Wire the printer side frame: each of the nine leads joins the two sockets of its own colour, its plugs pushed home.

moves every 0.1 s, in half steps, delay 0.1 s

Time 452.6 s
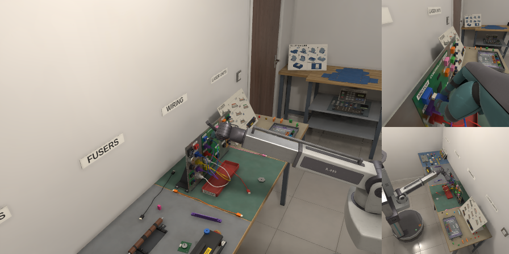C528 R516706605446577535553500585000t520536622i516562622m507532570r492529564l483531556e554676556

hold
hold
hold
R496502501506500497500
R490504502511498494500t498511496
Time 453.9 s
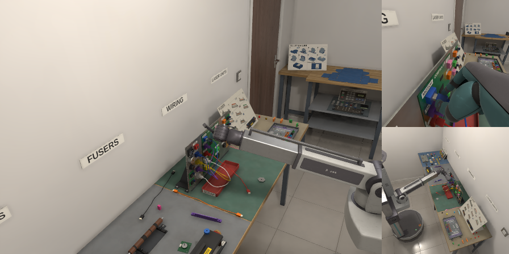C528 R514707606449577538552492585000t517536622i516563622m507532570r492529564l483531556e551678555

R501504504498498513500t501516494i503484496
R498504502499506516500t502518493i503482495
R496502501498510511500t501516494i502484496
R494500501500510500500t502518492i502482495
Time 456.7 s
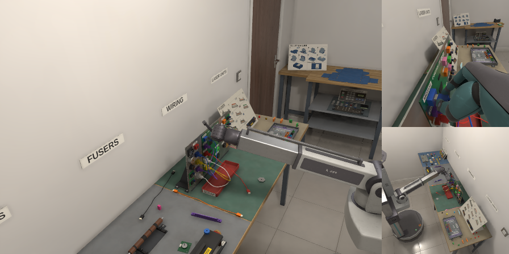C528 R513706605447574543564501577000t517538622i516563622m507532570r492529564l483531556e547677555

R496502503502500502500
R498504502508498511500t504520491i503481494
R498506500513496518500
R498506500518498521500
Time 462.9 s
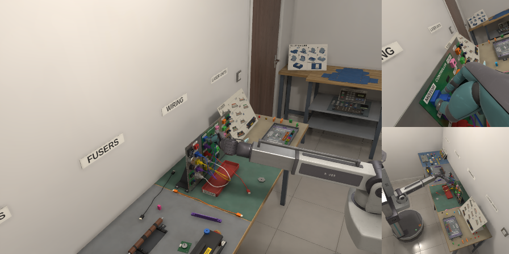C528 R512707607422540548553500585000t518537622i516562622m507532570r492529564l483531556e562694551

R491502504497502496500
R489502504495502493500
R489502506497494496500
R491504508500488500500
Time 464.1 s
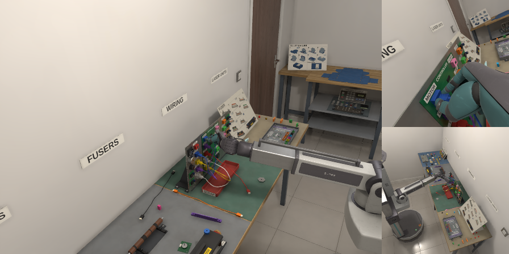C528 R512707607421541547551500586000t519538622i516563622m507532570r492529564l483531556e563694552

Rt501507497i501492498
R502500500t500508497
Rt500507498i501493499m500500501
Rm500500502l501500502
Rt500507498i501494499r500501500l501500503
Rm500500502
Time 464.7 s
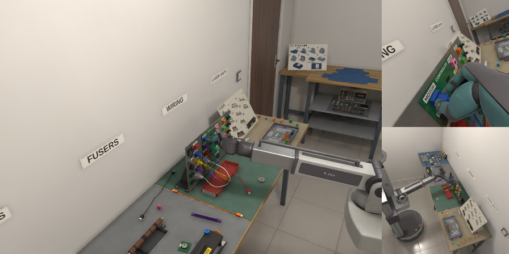C528 R513707606421541546551500586000t519537622i516563622m507532571r492529564l483531557e563694552

Rt499506498m500500502r500500501l501500503
Rt499505498i500496499
Rt500502500i500498500m500500499l500499500
R502500502t501500500i500501500l500500499
Rt500499500
R504498499i500501500r500500499
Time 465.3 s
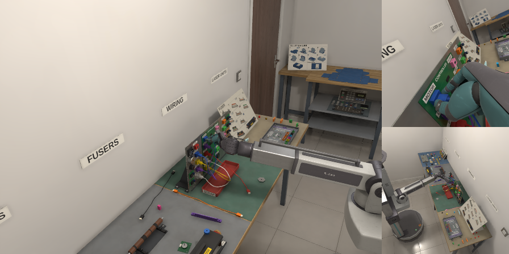C528 R513707606421541546551500586000t519535623i516565623m507532572r492529566l483531558e563694552

R513494496t500499499i500501500
R525490489500498500500t500497499i500503500
R536490483500490498500t499491499i500506500m500501503r500500503l500500502
R542494482499482496500t497492500i499504500m500502506r499500503l500501505
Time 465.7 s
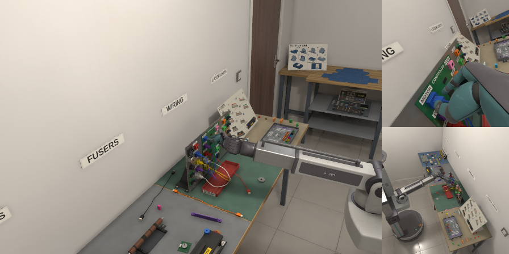C528 R517706604421541545549500587001t519533622i516566623m507532572r492529566l483531558e566693550

R538502487501474494500m500501506r499499506l500500505
R529510493501466492500i500499500m500500508r499500506l500501508
R526514495499462492500t499500500i500499500m499501507r500500505l500501505
R526514497499464492500t499500500r500501503l499501504
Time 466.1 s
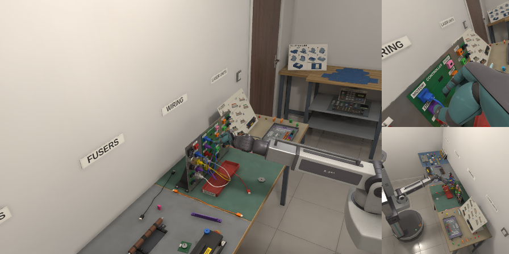C528 R525707601414545524526498597010t516526622i515569623m507534582r492529574l482532565e585693553

R526514495501464492500m500501503r500501502l500501502
R524514496501462492500m500501503r500501502l500501502
R524514496501462492500m500501503r500501502l500501502
R524514498501464492500r500501502l500500502
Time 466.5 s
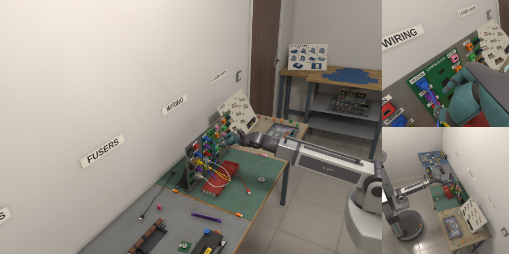C528 R529710599413550504502497600010t515526622i515569623m506535585r492530576l482533568e595693558

R522514496499464492500m500501501l500500503
R522514496499462492500
R522514496501462492500l500500501
R523518494503462491500l500500501
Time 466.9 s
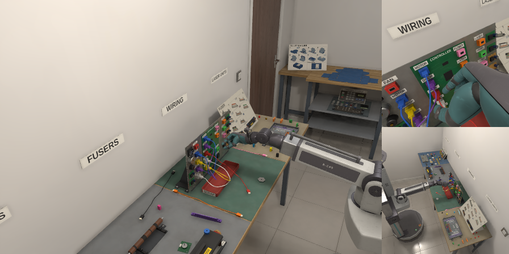C528 R535713597418554480475497597011t515526622i515569623m506536587r492531578l482533570e604694566

R521522492503462491500
R521524492503462491500
R521526494503462493500
R521528494503462493500
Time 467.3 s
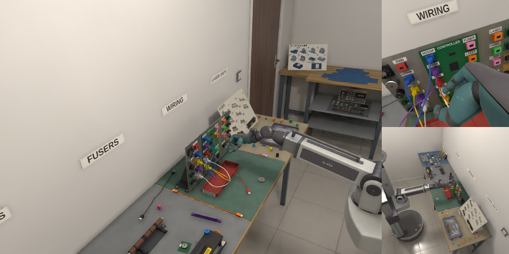C528 R541719594432560458446497584011t515526622i515569623m506536587r492531578l482532570e611696577

R521530492503462493500
R521532492505462495500
R519536493505464495500
R519540493505464495500
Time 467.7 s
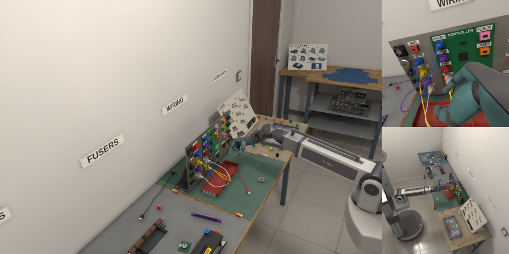C528 R546726591448564444425497566011t515526622i515569623m506536587r492531578l482532571e613700586

R519540493507462495500
R519540493508462497500
R519540493508464497500
R519542491507464495500
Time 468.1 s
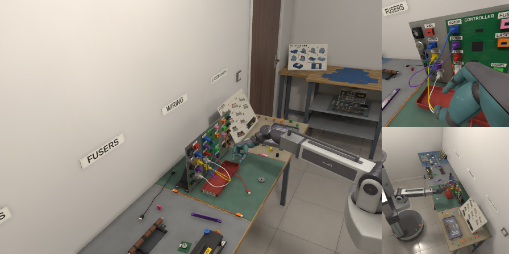C528 R551735589466568435410496543011t515526622i515569623m506536587r492531578l482532571e612706594

R517542491507462495500
R517542491507462495500
R519542491505464495500
R519540491506464497500
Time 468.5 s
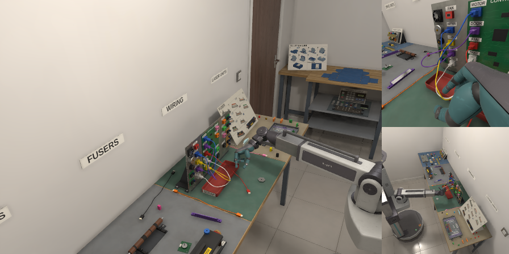C528 R556744586487573433401497516011t515526622i515569623m506536587r492531578l482532571e608711601

R519542491508464497500
R518540489508464497500
R515532491506472497500
R509524494504480497500
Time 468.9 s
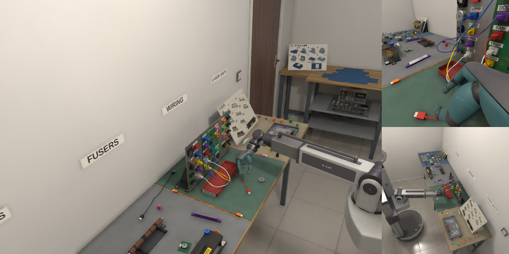C528 R560752584503576435400499493011t515526622i515569623m506536587r492531578l482532571e604715604

R506512497502488498500
hold
hold
R498500500
hold
